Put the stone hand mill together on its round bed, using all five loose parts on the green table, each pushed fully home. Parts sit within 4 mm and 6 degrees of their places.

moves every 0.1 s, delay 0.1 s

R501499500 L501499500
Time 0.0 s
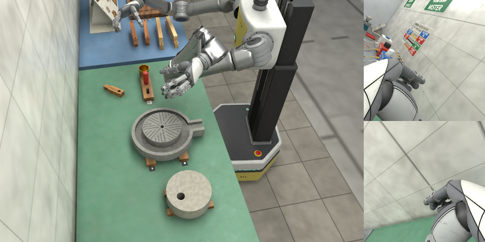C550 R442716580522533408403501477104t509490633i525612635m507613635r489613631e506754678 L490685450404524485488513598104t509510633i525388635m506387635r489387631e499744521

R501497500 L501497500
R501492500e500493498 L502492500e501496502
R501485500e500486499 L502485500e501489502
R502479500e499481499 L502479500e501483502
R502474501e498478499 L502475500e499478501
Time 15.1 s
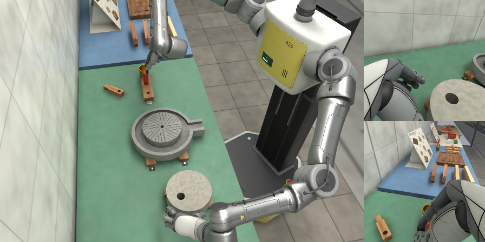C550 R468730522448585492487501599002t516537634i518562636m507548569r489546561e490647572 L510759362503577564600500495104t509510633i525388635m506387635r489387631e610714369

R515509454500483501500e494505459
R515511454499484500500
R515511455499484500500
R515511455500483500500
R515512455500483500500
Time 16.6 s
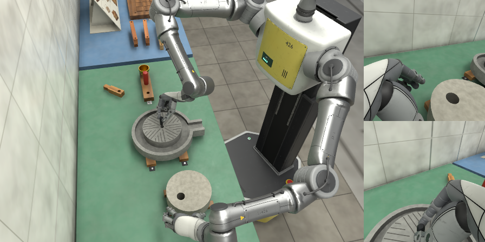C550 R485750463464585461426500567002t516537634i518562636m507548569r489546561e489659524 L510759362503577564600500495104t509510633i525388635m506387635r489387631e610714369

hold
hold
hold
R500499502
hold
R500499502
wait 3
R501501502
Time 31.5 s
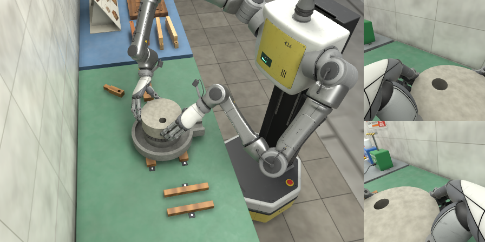C550 R474750472546576453428501431104t507479629i527623631m506614635r489613632e489648568 L496750454447578532550498587104t508519629i524382633m507387636r489387631e596753411

R516498489 L495498509i510537506
R516498489 L496498509i510537507
R516498490i504474508 L496498509
R516498490 L495498509i510537507
R515498489 L495498509
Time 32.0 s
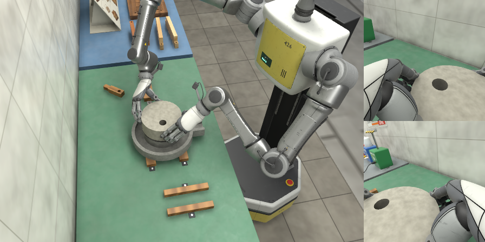C550 R474753472546575453428501431104t507479629i526623631m505614635r489613632e488651568 L496753454447578532550498587104t508520629i524382633m507387636r489387631e598755412

R515498489m505478501 L495498509
R516498489 L495498509i510537507
R516498489i504475507 L496498510
R516498490 L496498510i509538506
R516498489i503475507 L495498510
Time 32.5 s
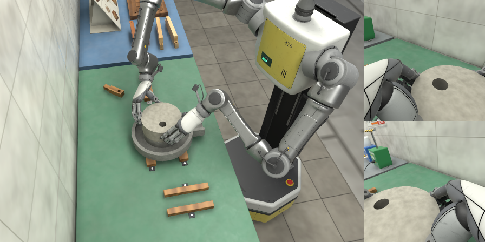C550 R474756472546575453428501431104t507479629i526622631m506614635r489613632e487654568 L496755454446578532549498587104t508519629i526382633m507387636r489387631e599756412

hold
Rm505477500 Li507539507
Li507539507
R514498491 L496498508i507538507
R511497494 L498497506e496495495
R506497498 L501497503
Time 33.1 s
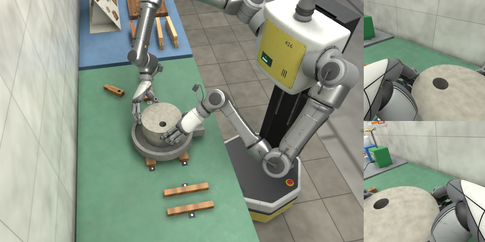C550 R474756472546575453428501431104t507479629i527622631m507613635r489613632e487654567 L497756454447578533549497587104t508518630i527381632m507387636r489387631e599756412

R499496503i502475507 L505496500i505538507
R493495508 L509494498
R489495513i499479506 L512493496i499533506
R487497514t504525504i499484504m500489500 L513495495
R486499513t502514502i499488503m499497500 L512497496t502484502i497525503
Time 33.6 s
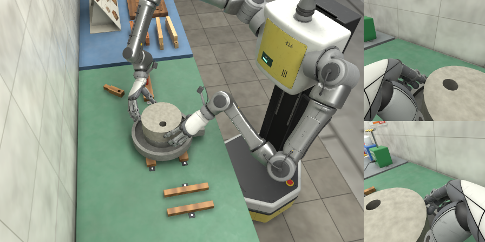C550 R469755476548575455430502429081t511503636i529606636m511593635r489613632e487651566 L501754450447578533551498586088t511496636i533398638m507387636r489387631e603756409

R488498510t500503500i499495501m497515501 L508498497t501496500i497515501e506498491
R494498506t498484498i497510498m496519500 L505499499t498514498i497508500
Rt497479497i497514497m497516500 Lt497521497i498499500
Rt497482496i498512497m499507499 Lt497519497i499495500
Lt498511497i499489499
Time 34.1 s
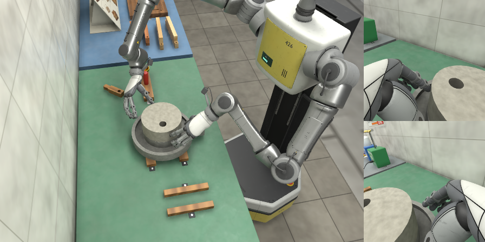C550 R465754480548575455430502429098t510496635i525609636m507611636r489613632e488652567 L504754449447578533552499585088t510503635i529410639m507387636r489387631e606756406

Li499487498
R501499499 Li497485497
R502498498 L500499498i497488497
R503498497 Li497492498
hold
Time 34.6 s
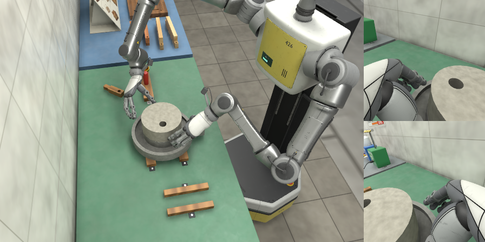C550 R465754480548575455430502429104t509490633i525612635m507612635r489613632e488652567 L504754449447578533553499585104t509510633i526390636m507387636r489387631e606756406

L502499499
hold
hold
R495489506500502501500t501505501i500497501m500497500r500497500 L502497499
R489480512501505501500t501509501i500494500m500493500r500493500 L503495498i500498499
R490483514502511500500t502511500i500491500m500491500r500491500 L504494498
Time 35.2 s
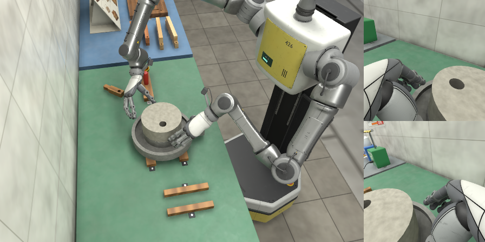C550 R464753480547575454429501429104t509491633i525611635m507611635r489612632e488650568 L504754448447578533553499585104t509510633i525390636m507387636r489387631e606756406

R492492514503516500500t502510500i500491499m500490500r500490500 L504494498
R493498513503517501500t502510500i500491500m500490500r500490500 L504494498
R494500513503517501500t501505500i500495500m500495500r500490500 L504494497
R495502512503518500500t501504500i500494500m500495500r500496500 L505493497
R495502511503518500500t500503500i500498500m500499500r500497500 L505493496
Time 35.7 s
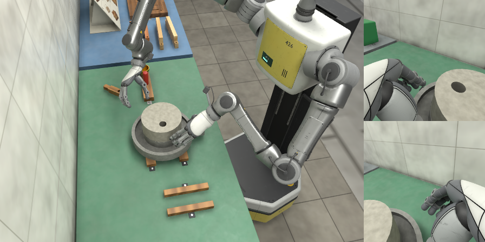C550 R458749488533578447413503452074t511507634i525597635m507597635r489596632e491646577 L505751447447578533553499585104t509510633i524392636m507387636r489387631e606755405

R496502511503518501500t501513500i500493500m500496500 L504493495500501500500
R496502511503518501500t500501500i500498500 L504494494500502499500
R496502511503518500500 L504494493499502499500
R495503511503517500500t499494500e500510506 L503495491499502500500e502492488
R496503510503517501500i500501500 L502496489499503499500e503492487
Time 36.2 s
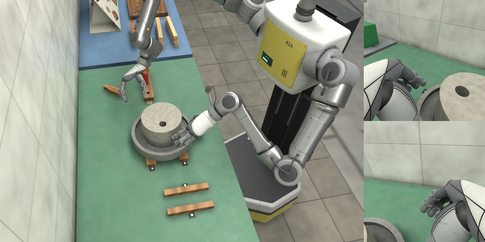C550 R454751494513581443401505485064t512512634i525592635m507593635r489594632e493653589 L507748444449579534555500584104t509510633i524392636m507387636r489387631e607754402

R496503509504518501500 L502496489499503499500e503493489
R496502510503518500500 L502496489499503499500
R496503510503518500500 L502496490499503499500
R495503510503518500500 L501496490499503499500
R496504509503518500500 L501497489499503499500
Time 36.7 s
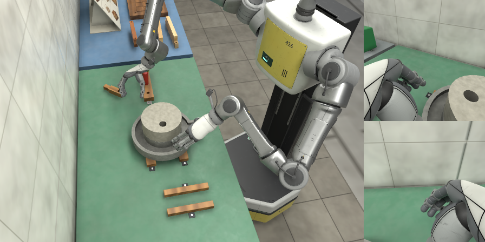C550 R450753500494584447402505519067t512509634i525592635m507593635r489594632e492656589 L508746439452580535559500581104t509510633i524392636m507387636r489387631e609750396

R496504509503518500500 L501498488499503499500
R496503509503518499500 L501497489499503499500
R495503508503518498500e493502480 L502498490499503499500
R494503509503518499500 L502498489499503499500
R495503508503517499500 L501498489499503499500
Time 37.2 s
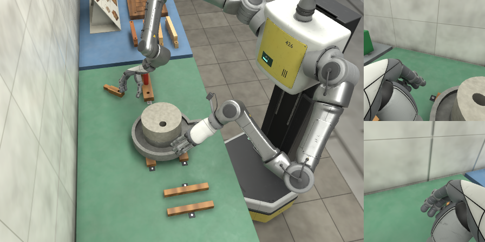C550 R446756506479587456415505552067t512509634i525592635m507593635r489594632e490659583 L508746433456582536564500577104t509510633i524392636m507387636r489387631e611746391

R495504509503518498500 L501498489499504499500
R494503509503518498500 L501498490499504499500
R494503509502518498500 L500498490499503500500
R494503509502518498500 L500498489499503500500
R494503509502518498500 L501498490499503499500
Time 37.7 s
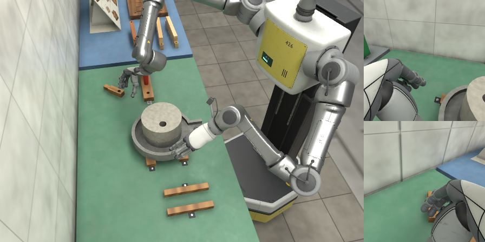C550 R442758512469590469437505578067t512509634i525592635m507593635r489594632e487661575 L507745427460584537569500573104t509510633i524392636m507387636r489387631e614743386

R494503509502518497500 L501498490499503499500
R494503510501517497500 L501498490499503499500e503490490
R494503510501517498500 L500498489499503499500
R494503510501518497500 L500498490499503499500
R493503509501518497500 L501499491499503499500
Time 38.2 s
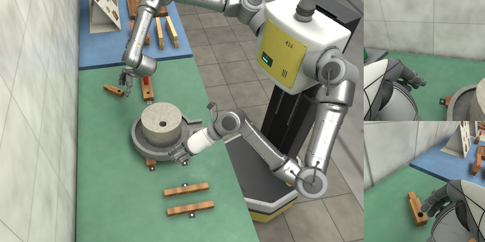C550 R438760518465592483467505594067t512509634i525592635m507593635r489594632e485665569 L507745422464585538573500568104t509510633i524392636m507387636r489387631e616738381

R493503510501518497500 L501498491499503499500
R494503510501517497500 L501498492
R493503510501517497500 L501498492500502499500
R493504510501518497500 L501498493499503499500
R493504510501518497500 L501499494
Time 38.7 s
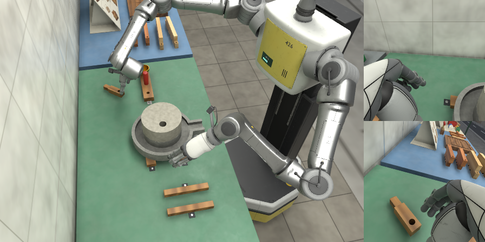C550 R433763524468595496501504600067t512509634i525592635m507593635r489594632e484671564 L507744417468586539576499564104t509510633i524392636m507387636r489387631e618735378

R493504510501517497500 L501499494499502500500
R493504511501517498500 L501499494
R492505510501518498500 L501498495500502499500
R492508511501517498500 L501498496
R494513509500513498500 L500499496500501500500
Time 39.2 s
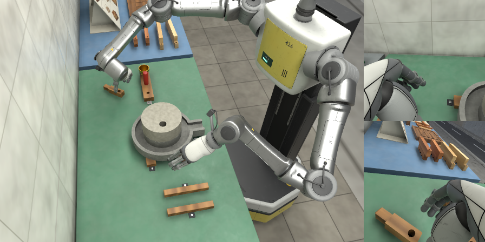C550 R429766530474596508535501594067t512509634i525592635m507593635r489594632e483679557 L507744414471587539579499561104t509510633i524392636m507387636r489387631e619732375

R496516506500508499500 L501499496499501500500
R498510503
hold
hold
R502498501500500500500
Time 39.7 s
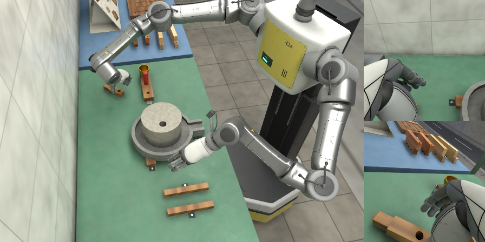C550 R426772533478597512548500588067t512509634i525592635m507593635r489594632e484686553 L507744412472588539580499560104t509510633i524392636m507387636r489387631e620731375

hold
R501499500
L501500501
hold
L501499501
hold
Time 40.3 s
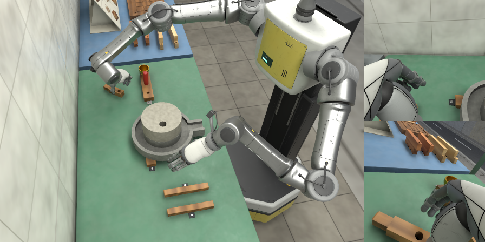C550 R427772533478597512548500588067t512509634i525592635m507593635r489594632e484686553 L507744412472588539580499560104t509510633i524392636m507387636r489387631e619731375

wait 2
R500505501t500503500i500496500m500496500r500497500
R499511501t501504500i500495500m500495500r500495500
R499514501t501504500i500495500m500495500r500495500
R499513501t501504500i500495500m500495500r500495500
R500512502t501504500i500495500m500495500r500495500
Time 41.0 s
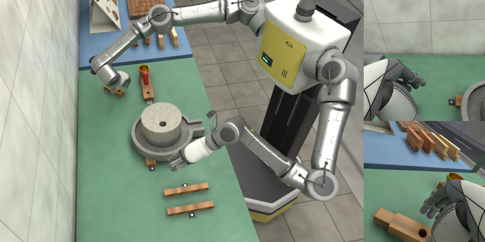C550 R426776533478597512548500588059t512513634i525588635m507588635r489589632e484689551 L507744412472588539580499560104t509510633i524392636m507387636r489387631e619731375

R500510502500500501500t501504500i500495500m500495500r500495500
R500506501t501504500i500495500m500495500r500495500
Rt501504500i500495500m500495500r500495500
Rt501504500i500495500m500495500r500495500
Rt501504500i500495500m500495500r500494500
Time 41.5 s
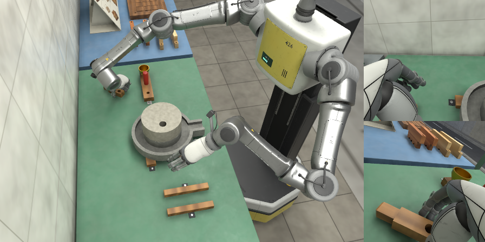C550 R425781534477597512548500588045t513519634i525580635m507580635r489581632e485693549 L507744412472588539580499560104t509510633i524392636m507387636r489387631e619731375

Rt501504500i500495500m500495500r500494500
Rt501504500i500495500m500495500r500494500
Rt501504500i500495500m500495500r500494500
Rt501504500i500495500m500495500r500494500
Rt501504500i500495500m500495500r500494500
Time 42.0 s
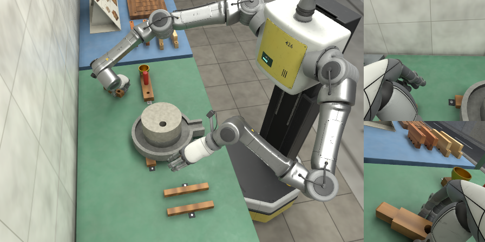C550 R425781534477597512548500588031t514525634i525572635m507572635r489572632e485693549 L507744412472588539580499560104t509510633i524392636m507387636r489387631e619731375

Rt500499500i500499500m500495500r500494500
Rt500505499i500497499m500499499r500499499
Rt501515497i499493498m500498499r500498499
Rt502524494i499489497m500496498r500497499
Rt502524493i498488496m499494497r500497499
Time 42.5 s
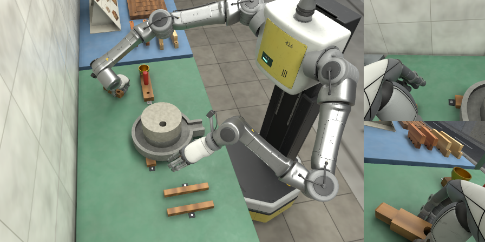C550 R425781534477597512548500588027t515526634i525569635m507569635r489567631e485693549 L507744412472588539580499560104t509510633i524392636m507387636r489387631e619731375

Rt502524493i498486495m499492497r500496499
Rt502524493
Rt502524493i499486496
Rt502524493m500493498
R502498501t502524493
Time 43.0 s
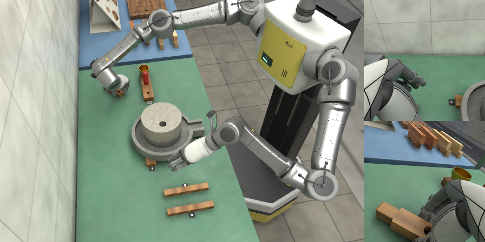C550 R425781534477597512548500588025t515527634i525568635m506568635r489567632e485693549 L507744412472588539580499560104t509510633i524392636m507387636r489387631e619731375

Rt502524493
R501499501t502524493
R501499501t502524493
Rt502524493
Rt502524493
R502494501t502524493
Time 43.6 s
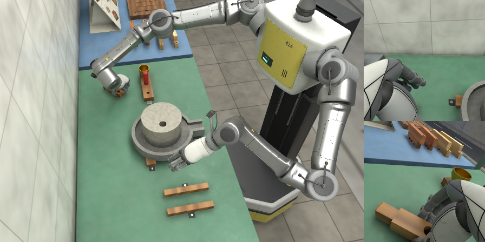C550 R425781534477597512548500588025t515527634i525568636m506568636r489567632e485693549 L507744412472588539580499560104t509510633i524392636m507387636r489387631e619731375

R502486501t502524493
R501475500t502524493
R502465500t502524493
R505463499500496500500t502524493
R510466498500489500500t502524493
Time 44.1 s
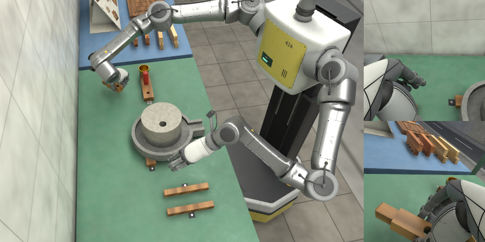C550 R425769534477597512547501588025t515527634i525568636m506568636r489567632e484686553 L507744412472588539580499560104t509510633i524392636m507387636r489387631e619731375

R514473497500484500500t502524493
R515481497500482499500t502524493
R515488497500482499500t502524493e501482511
R515492496500483500500t502524493
R516493496501483500500t502524493
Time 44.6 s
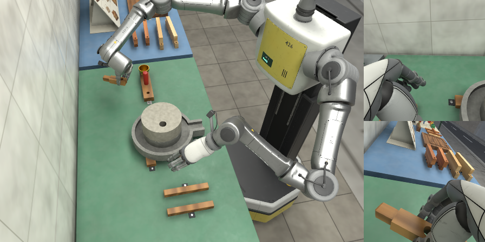C550 R432759532474597504517501598025t515527634i525568636m506568636r489567632e484671564 L507744412472588539580499560104t509510633i524392636m507387636r489387631e619732375

R515494496501482499500t502524493
R515495496500482499500t502524493
R515496497500483499500t501524493
R515496497500483500500t501524493
R514496496500483500500t501524493
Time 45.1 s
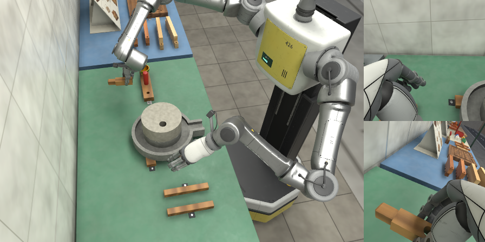C550 R440756529475597496484500599025t515527634i525568636m506568636r489567632e486664572 L507744412472588539580499560104t509510633i524392636m507387636r489387631e619732375

R514496495500482500500t501524493
R514496496500482500500t501524493
R514496497500483500500t501524493
R514496497500483500500t501524493
R514496496500482500500t501524493
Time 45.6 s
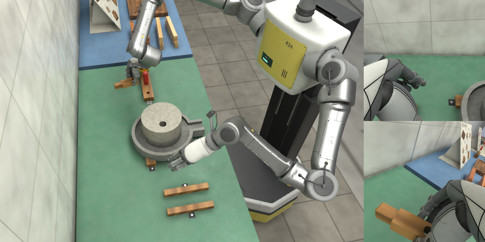C550 R447755527478597488452500587025t515527634i525568636m506568636r489567632e488660579 L507744412472588539580499560104t509510633i524392636m507387636r489387631e619732375

R514497496499482500500t501524493
R514497496499482500500t501524493
R514496496500482500500t501524493e505492510
R513496497500483500500t501524493
R513496496500483500500t501524493
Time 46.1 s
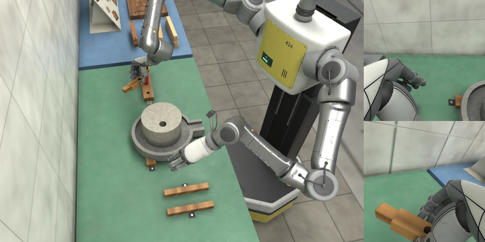C550 R454753524483597481425500566025t515527634i525568636m506568636r489567632e492656586 L507744412472588539580499560104t509510633i524392636m507387636r489387631e619731375

R513496496500482500500t501524493
R513496496500482500500t501524493
R513497497499482500500t501524493
R513497496499482500500t501524493
R513496496500482500500t501524493
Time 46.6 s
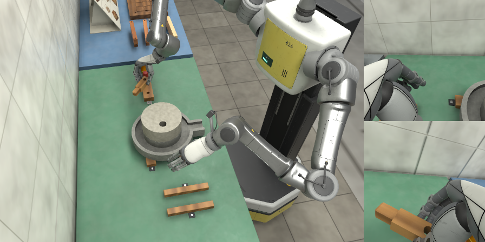C550 R461752522491597476407500536025t515527634i525568636m506568636r489567632e495653594 L507744412472588539580499560104t509510633i524392636m507387636r489387631e619731375

R512496495500483500500t501524493
R512497495499483500500t501524493
R512497495499482500500t501524493e507495510
R513497494500482500500t501524493
R514497492500482500500t501524493
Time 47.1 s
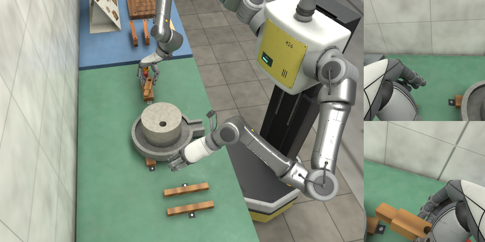C550 R468751519499597474400500503025t515527634i525568636m506568636r489567632e500651601 L507744412472588539580499560104t509510633i524392636m507387636r489387631e619731375

R514499488499483499500t501524493
R514501483499485499500t501524493
R512503480500489500500t501524493
R508504480t501524493
R505503485t501524493
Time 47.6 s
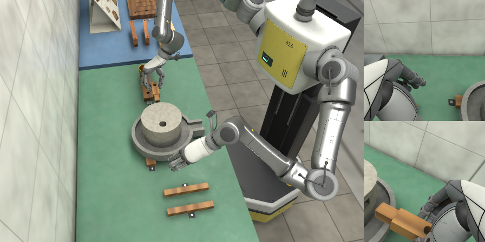C550 R475752510506597475403500477025t515527634i525568636m506568636r489567632e499651600 L507744412472588539580499560104t509510633i524392636m507387636r489387631e619731375

R504502493499500500500t501524493
R502500499t501524493
Rt501524493
Rt501524493
R501499499t501524493
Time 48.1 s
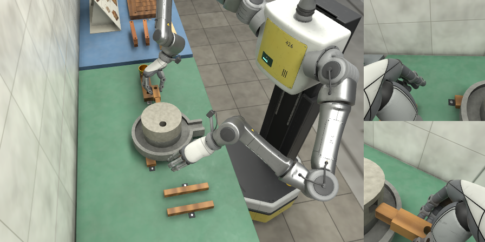C550 R475753507506596474403500477025t515527634i525568636m506568636r489567632e497652596 L507744412472588539580499560104t509510633i524392636m507387636r489387631e619731375

R502499498t501524493
R502499497500500501500t501524493
R502499497t501524493
R502499497t501524493
R502499496t501524493
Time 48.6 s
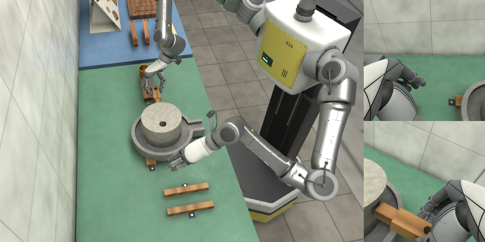C550 R475753506506596474403499476025t515527634i525568636m506568636r489567632e496653595 L507744412472588539580499560104t509510633i524392636m507387636r489387631e619731375

R502499495t500524493
R502498495t500524493e496498490
R502498495t500524493
R503499495t500524493
R503500496t500524493
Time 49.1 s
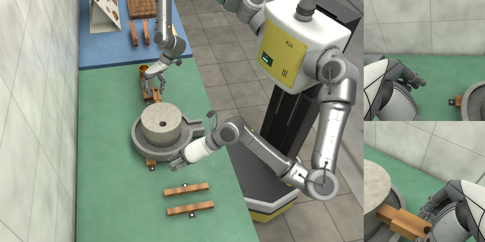C550 R476753503506596474403499476025t515527634i525568636m506568636r489567632e495652592 L507744412472588539580499560104t509510633i524392636m507387636r489387631e619731375

R502499496t500524493
R502499495t500524493
R502499495t500524493
R502499495t500524493
R502499495t500524493
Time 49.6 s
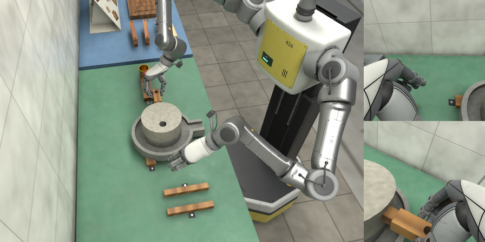C550 R477753501506596474403499477025t515527634i525568636m506568636r489567632e494653590 L507744412472588539580499560104t509510633i524392636m507387636r489387631e619731375

R502499495t500524493
R502499496t500524493
R502499496t500524493
R502499495t500524493
R502499495t500524493m500494497
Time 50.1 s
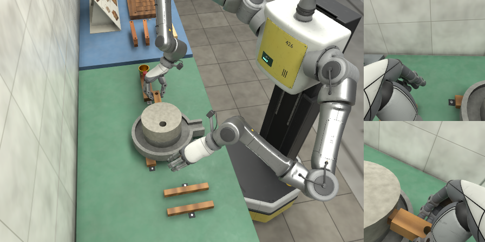C550 R477753498506596474403500476025t515527634i525568636m506568636r489567632e493653587 L507744412472588539580499560104t509510633i524392636m507387636r489387631e619731375

R502498495t500524493
R502498496t500524493
Rt500524493m500494498
Rt500524493
Rt500524493
Rt500524493i497486495
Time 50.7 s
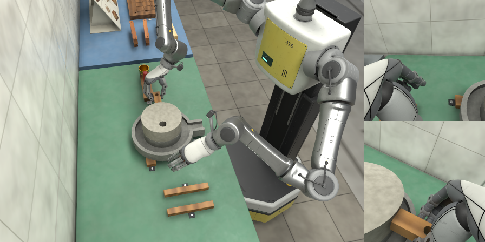C550 R477753496506596474403500477025t515527634i525568636m507568635r489567632e492653585 L507744412472588539580499560104t509510633i524392636m507387636r489387631e619731375

R502499499t500512497i499493498m500497499r500498499
R502499498t500501500i501500500m499500500r500500501
Rt500499500i501501500m500501500r500501500
R502499498r500501500
Rt500500499i500501500m501501500r500502499
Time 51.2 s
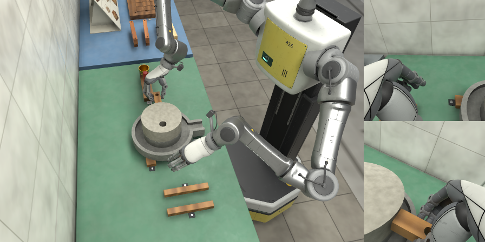C550 R477753496506596474403499477028t514525634i526569636m507569636r489568632e492653585 L507744412472588539580499560104t509510633i524392636m507387636r489387631e619731375

Ri500501500m500502500r500502500
Rt499496500i500505500m500505500r500505500
Rt499494500i500510500m500510500r500511500
Rt499494501i499510500m500510500r500510500
Rt500498500r500508500
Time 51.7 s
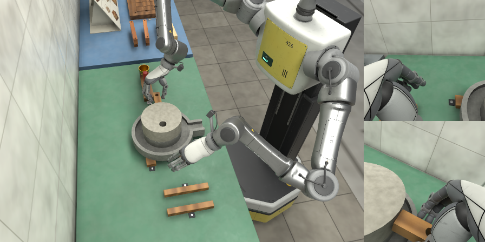C550 R478753496506596474403499477041t514520634i526577636m507577636r489577632e492654585 L507744412472588539580499560104t509510633i524392636m507387636r489387631e619731375

Rt500501500
hold
Rm499500500
R501491501t500498500i500502500m499503500r500502500
R501477502t499494500i500506500m500506500r500506500
R500463505t499491500i500509500m500509500r500509500
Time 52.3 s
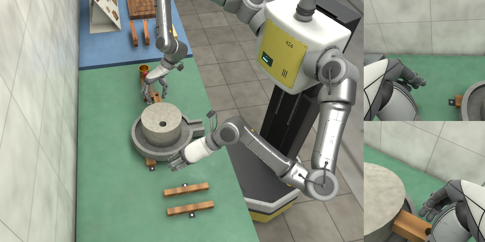C550 R478752496506596474403499477046t514520634i525582636m506582636r489583632e492653585 L507744412472588539580499560104t509510633i524392636m507387636r489387631e619731375

R500453507500501500500t498490500i500511500m500510500r500510500e516474517
R499454514499505500500t499492500m500508500r500508500e519476522
R496462526499510500500
R493477535498514500500
R492492539498517501500
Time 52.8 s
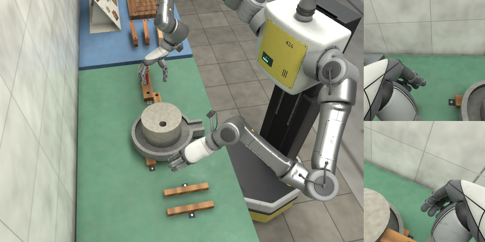C550 R476730503503596473401499485071t512508634i525594636m506595636r489595632e502642598 L507744412472588539580499560104t509510633i524392636m507387636r489387631e619731375

R492501540498518501500
R493505539498518500500
R493507538498519500500
R493507538498519501500
R493506539499518501500
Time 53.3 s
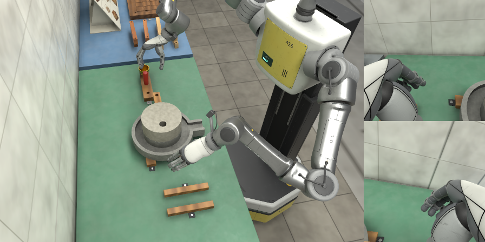C550 R471730524492595468402498518072t511507634i525595636m507595636r488596632e511644612 L507744412472588539580499560104t509510633i524392636m507387636r489387631e619731375

R493506539499518501500
R493507538498518501500
R493507538498518501500
R492506538498518501500
R492506537498519501500
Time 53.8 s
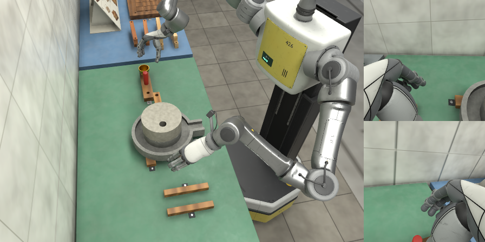C550 R466734545480593469413498550072t511507634i525595636m507595636r488596632e519648622 L507744412472588539580499560104t509510633i524392636m507387636r489387631e619731375

R493511537499519501500
R492518536499518501500
R492528530499515501500e490503493
R493539519499511500500e478505483
R493546508500507500500e469510476
